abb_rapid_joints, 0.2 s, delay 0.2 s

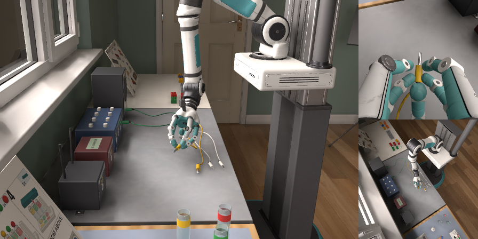R joints -4 52 134 -57 -53 138, 440 196 809, 32 69 -64, 31 -72 -62, 24, tips 0 -26 147, 23 -8 147, 9 9 145, 12 -17 93, -12 -5 145. Torso joints 721. Base. Camera 625 1409 1357, -14 -93 -35, -99 14 1
MoveAbsJ [-4.0,51.6,134.3,-56.9,-53.2,137.8], vmax, fine, tool0;
g_MoveTo 23.9;
Set_thumb [0.0,-26.4,146.7];
Set_index [23.0,-7.5,146.7];
Set_middle [8.5,9.3,144.9];
Set_ring [12.2,-16.8,93.0];
Set_little [-11.7,-4.9,144.7];
Set_torso [721.2];
Set_base [0.0,0.0,0.0];

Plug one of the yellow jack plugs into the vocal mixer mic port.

MoveAbsJ [-0.9,51.2,138.8,-36.3,-57.9,136.5], vmax, fine, tool0;
g_MoveTo 8.7;
Set_index [22.9,-7.5,146.8];
Set_middle [-1.5,0.7,136.9];
Set_ring [12.1,-16.8,93.0];
Set_little [-1.9,1.5,138.4];
